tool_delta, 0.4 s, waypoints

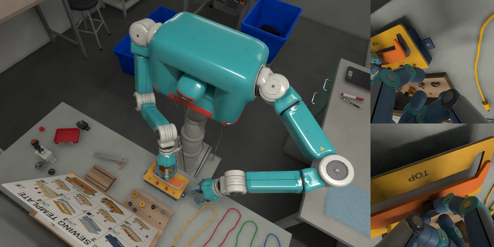R -9 944 342, 4 86 -51, 5 -51 -86, 0, tips 0 24 85, 11 0 120, 0 18 123, -11 0 120. L 116 889 256, -46 88 8, 87 47 -15, 0, tips 0 -23 85, 20 0 123, 0 -18 123, -20 0 123. Base. Camera 1855, 6 83 55, 100 -8 0

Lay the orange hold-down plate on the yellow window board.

R500499505500499498500t500500500i483500489m500500500r516500490 L500500500t500500499i500500500m500500500r500500500 B500500500
